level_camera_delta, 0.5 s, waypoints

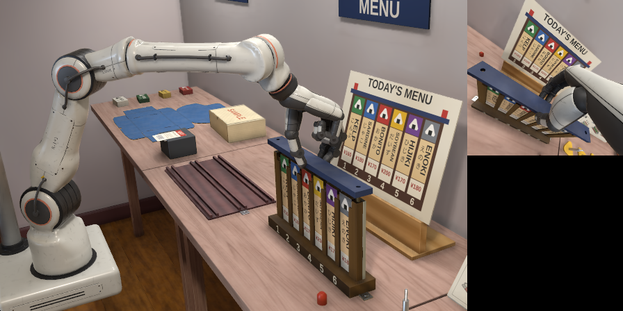R 151 478 1204, 1 100 0, 92 -1 39, 37, tips 21 36 176, 34 94 178, 10 94 178, -15 61 80, -31 59 72. Base. Camera 732, -3 36 93, 100 8 0

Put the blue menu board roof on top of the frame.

R501510500500500499485t502532490i498484496m499484493r500500500l501500500 B500500500
